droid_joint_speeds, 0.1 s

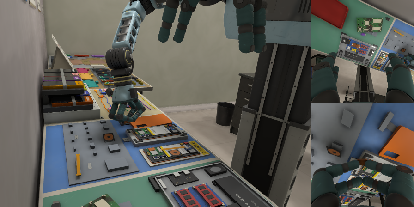R joints 45 85 -91 114 -98 44 19, 297 -330 44, -3 26 -97, -99 -12 0, 9, tips 19 -12 109, 19 13 109, -19 8 106, -19 -7 106. L joints 89 19 -76 93 -90 104 -16, 449 22 350, 0 0 -100, 0 -100 0, 112, tips 19 66 131, 19 -66 131, -19 -66 131, -19 66 131. Torso joints 809. Base. Camera 726 201 356, -68 -66 -32, -71 70 7

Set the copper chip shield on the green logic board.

[-0.11, 0.02, -0.03, 0.24, -0.48, -0.18, 0.98, 1.00, 0.000, 0.000, 0.000, 0.000, 0.000, 0.000, 0.000, 0.000, 0.000, 0.000, 0.000, 0.000, 0.00, 0.00, 0.00, 0.00, 0.00, 0.00, 0.00, 0.00, 0.000, 0.000, 0.000, 0.000, 0.000, 0.000, 0.000, 0.000, 0.000, 0.000, 0.000, 0.000, 0.000, 0.000, 0.000, 0.00]
